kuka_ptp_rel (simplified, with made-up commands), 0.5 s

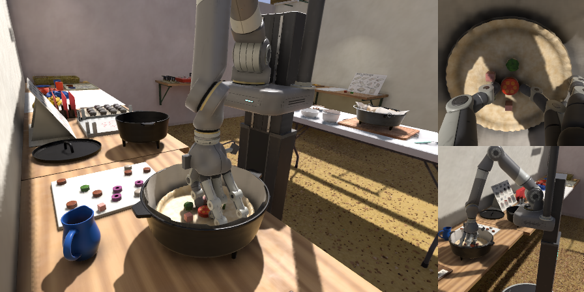R joints -20 40 7 123 -17 19 -50, 446 203 70, 0 3 -100, 12 99 3, 39, tips 0 -34 176, 30 116 164, 0 28 178, -30 115 165. Torso joints 835. Base. Camera 810 601 439, -66 -66 -35, -72 70 5

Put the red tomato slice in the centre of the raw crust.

PTP_REL {A1 1.15, A2 -3.03, A3 1.06, A4 0.95, A5 -0.26, A6 2.48, A7 -1.19}
GRIP(45.3)
SET_thumb({thumb_x 0.0, thumb_y 0.3, thumb_z 0.0})
SET_index({index_x 0.0, index_y 1.9, index_z -0.6})
SET_middle({middle_x 0.0, middle_y 1.8, middle_z 0.1})
SET_ring({ring_x 0.0, ring_y 1.7, ring_z -2.0})
